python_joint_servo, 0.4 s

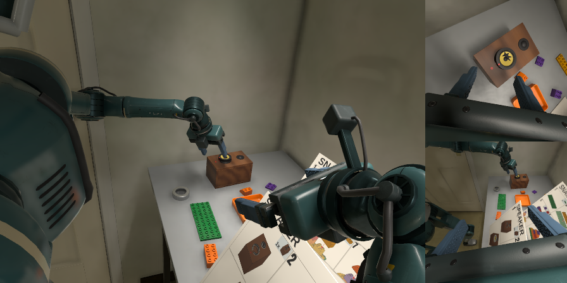R joints 52 45 -25 110 -68 84 -46, 418 -121 411, -1 85 -52, 98 12 17, 110. L joints 35 59 -39 91 -136 71 71, 538 443 134, 43 20 -88, 70 -69 19, 67. Torso joints 436. Base. Camera 198 -415 672, 32 82 -47, 94 -33 6
right.servo_j([0.916, 0.789, -0.435, 1.917, -1.179, 1.472, -0.795])
right.gripper.move(0.110)
left.servo_j([0.610, 1.029, -0.675, 1.595, -2.367, 1.243, 1.239])
left.gripper.move(0.067)
torso.move(0.436)
base.move(0.000, 0.000, 0.000)

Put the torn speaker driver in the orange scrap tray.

left.servo_j([0.702, 0.992, -0.766, 1.491, -2.483, 1.089, 0.866])
